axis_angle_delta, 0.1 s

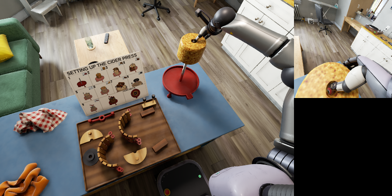R 673 -188 372, 27 36 -89, 50 -85 -19, 48, tips 13 8 105, 17 67 105, 3 69 105, -11 66 102. Base. Camera 203 265 850, 46 -18 -87, -37 -93 0

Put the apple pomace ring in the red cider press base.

position: -0.1 0.0 -0.8; rotation: 0.43 0.90 0.00 2.3; gripper: 3.3; thumb: 0.4 1.9 -0.2; index: 0.0 -1.0 -0.1; middle: 0.1 -0.9 -0.2; ring: 0.0 -0.4 -0.1
base: 0.0 0.0 0.0
